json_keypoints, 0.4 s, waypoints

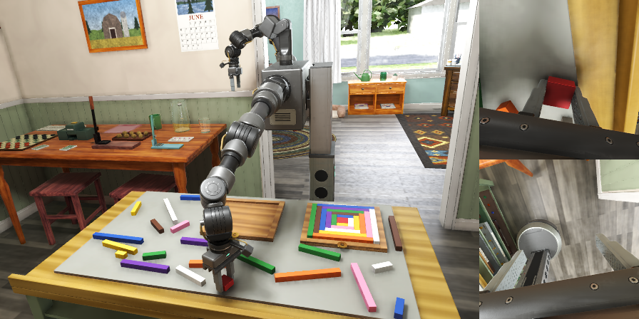R 414 -349 398, 0 0 -100, 0 -100 0, 110. L 108 896 31, 0 0 -100, 40 92 0, 38. Base. Camera -207 1640 711, 29 -89 -35, -96 -28 -8
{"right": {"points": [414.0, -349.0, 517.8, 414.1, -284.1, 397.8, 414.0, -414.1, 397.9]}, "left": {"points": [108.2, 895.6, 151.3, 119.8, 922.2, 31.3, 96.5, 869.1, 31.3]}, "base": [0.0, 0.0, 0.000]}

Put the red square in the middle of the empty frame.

{"right": {"points": [414.0, -348.9, 517.8, 414.1, -283.9, 397.8, 414.0, -413.9, 397.8]}, "left": {"points": [106.9, 863.8, 171.3, 119.4, 886.8, 51.4, 94.2, 841.3, 51.3]}, "base": [-0.2, 0.0, 0.000]}
